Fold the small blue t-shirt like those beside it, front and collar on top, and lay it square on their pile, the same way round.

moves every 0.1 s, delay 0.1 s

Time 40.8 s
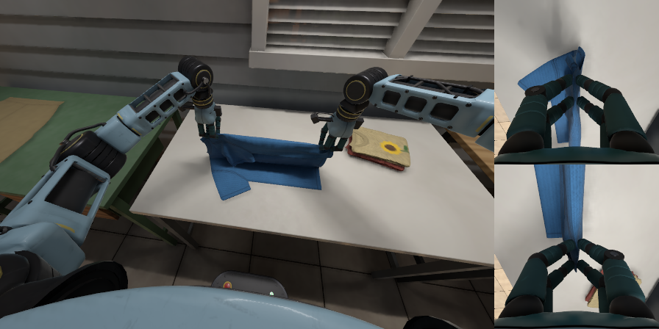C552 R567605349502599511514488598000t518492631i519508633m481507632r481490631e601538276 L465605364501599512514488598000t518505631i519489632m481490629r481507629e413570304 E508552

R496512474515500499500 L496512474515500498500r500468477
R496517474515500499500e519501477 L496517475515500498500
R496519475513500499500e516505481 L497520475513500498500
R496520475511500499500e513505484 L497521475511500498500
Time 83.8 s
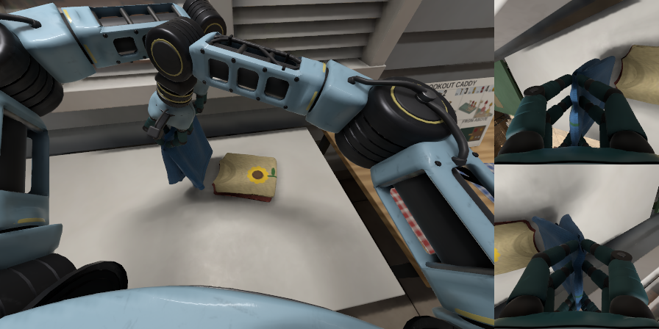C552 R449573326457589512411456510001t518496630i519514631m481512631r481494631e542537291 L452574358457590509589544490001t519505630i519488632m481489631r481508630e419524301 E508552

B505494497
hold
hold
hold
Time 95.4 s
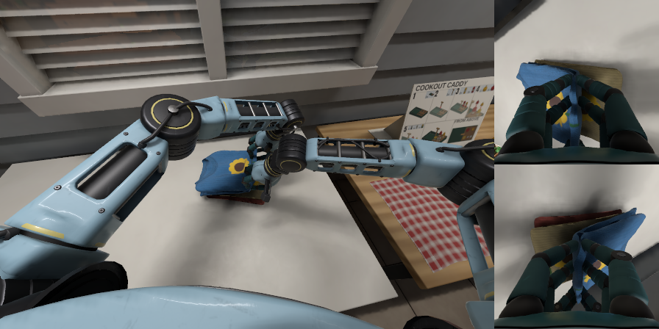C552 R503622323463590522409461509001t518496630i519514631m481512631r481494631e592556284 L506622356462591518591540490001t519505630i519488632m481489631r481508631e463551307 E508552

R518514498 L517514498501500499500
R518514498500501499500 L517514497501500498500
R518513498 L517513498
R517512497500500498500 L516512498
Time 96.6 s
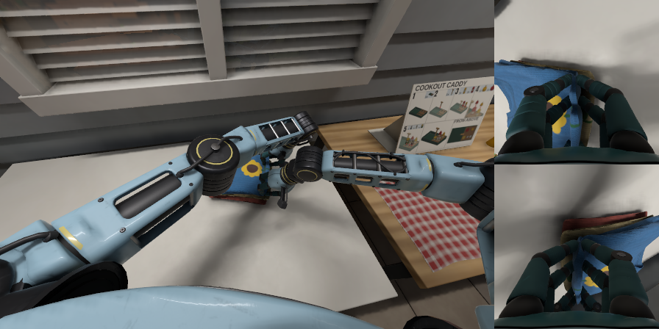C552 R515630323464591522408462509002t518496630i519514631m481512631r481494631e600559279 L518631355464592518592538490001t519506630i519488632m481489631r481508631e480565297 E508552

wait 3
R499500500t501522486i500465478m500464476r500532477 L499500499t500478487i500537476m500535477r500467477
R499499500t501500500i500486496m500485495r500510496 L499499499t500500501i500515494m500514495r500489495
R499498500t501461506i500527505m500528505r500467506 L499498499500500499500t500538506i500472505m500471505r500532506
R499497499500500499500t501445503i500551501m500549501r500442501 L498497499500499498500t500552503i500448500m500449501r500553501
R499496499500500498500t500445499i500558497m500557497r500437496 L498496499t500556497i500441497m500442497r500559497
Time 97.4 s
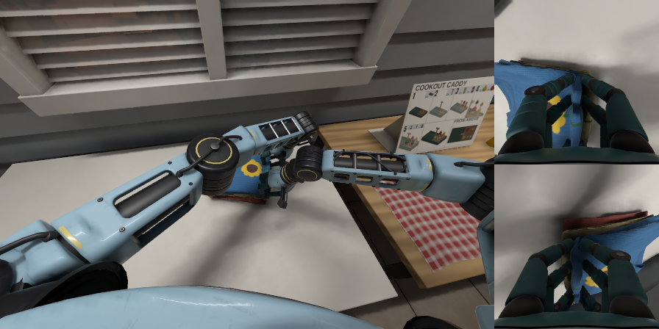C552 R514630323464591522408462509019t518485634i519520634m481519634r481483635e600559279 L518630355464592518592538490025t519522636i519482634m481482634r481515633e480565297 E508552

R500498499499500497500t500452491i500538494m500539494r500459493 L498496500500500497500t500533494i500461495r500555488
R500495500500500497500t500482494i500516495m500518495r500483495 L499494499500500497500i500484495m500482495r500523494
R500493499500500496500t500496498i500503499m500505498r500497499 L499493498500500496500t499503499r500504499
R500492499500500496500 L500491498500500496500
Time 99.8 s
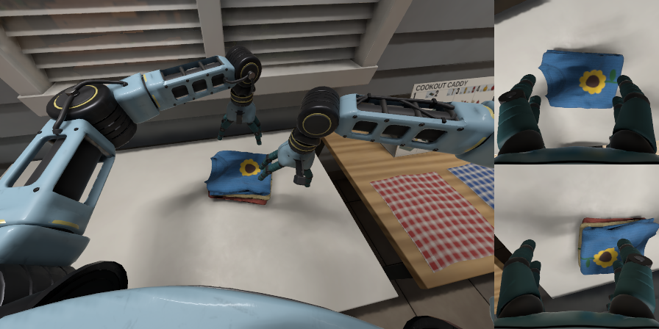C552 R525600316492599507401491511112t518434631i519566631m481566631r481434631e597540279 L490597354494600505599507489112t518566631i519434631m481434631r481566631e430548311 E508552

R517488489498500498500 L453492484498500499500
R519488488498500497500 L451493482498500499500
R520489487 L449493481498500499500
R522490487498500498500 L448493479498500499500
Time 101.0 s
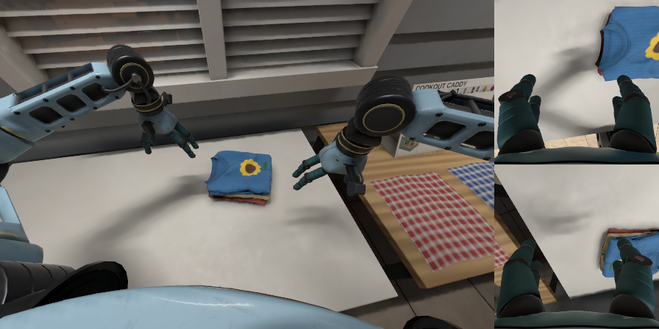C552 R547592304498600502401498511112t518434631i519566631m481566631r481434631e612539264 L439592334499600502599501489112t518566631i519434631m481434631r481566631e385550284 E508552

R517499490 L464499481499500500500
R513499492499500499500 L473500485
R510499494 L480500489499500500500
Re502497495 L488500493
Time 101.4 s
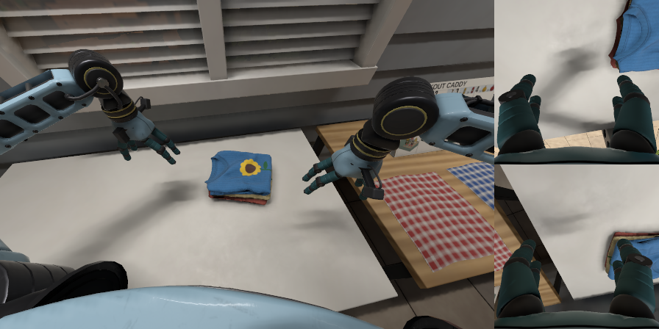C552 R552591302499600501401499511112t518434631i519566631m481566631r481434631e616541258 L427591328500600501599500489112t518566631i519434631m481434631r481566631e377551273 E508552

R503500498
hold
hold
hold
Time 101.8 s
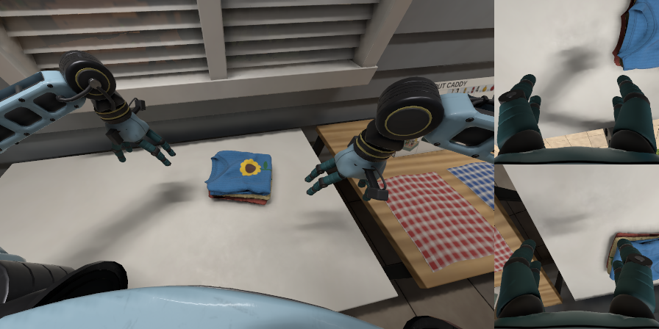C552 R553591301499600500401499511112t518434631i519566631m481566631r481434631e616540257 L425591327500600500599500489112t518566631i519434631m481434631r481566631e376551270 E508552

hold
hold
hold
L501499499
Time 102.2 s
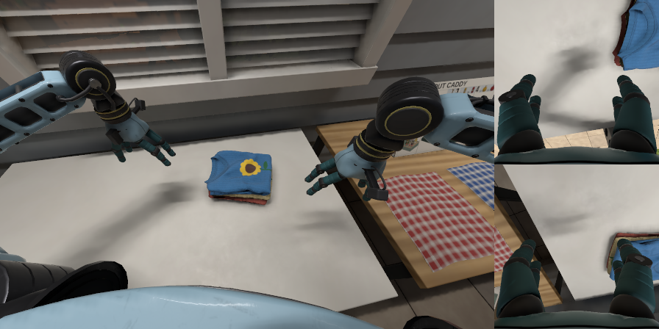C552 R553591301499600500401499511112t518434631i519566631m481566631r481434631e616540257 L425591327500600500599500489112t518566631i519434631m481434631r481566631e376551270 E508552

hold
hold
hold
hold
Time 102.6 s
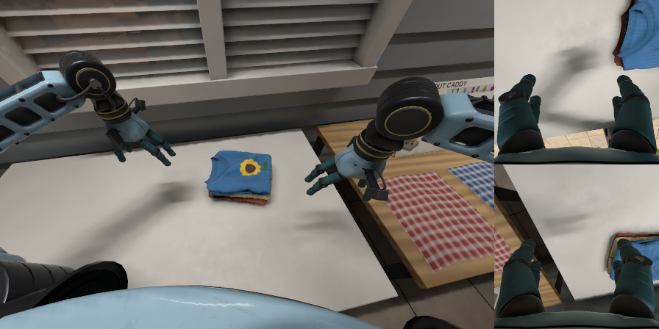C552 R553591301499600500401499511112t518434631i519566631m481566631r481434631e616540257 L425591327500600500599500489112t518566631i519434631m481434631r481566631e376551270 E508552

done
